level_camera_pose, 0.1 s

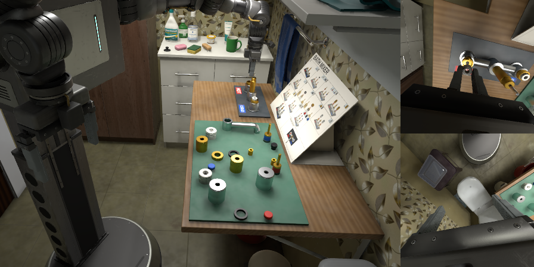R -229 351 416, 0 100 0, 44 0 90, 110. L 269 569 1333, 0 100 0, -1 0 -100, 22. Base. Camera 1561, 2 58 82, 100 -4 0
R443588354500600500544500590110 L567642583500600500499500400022 B500500500

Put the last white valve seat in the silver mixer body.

L567643583500600500499500400013
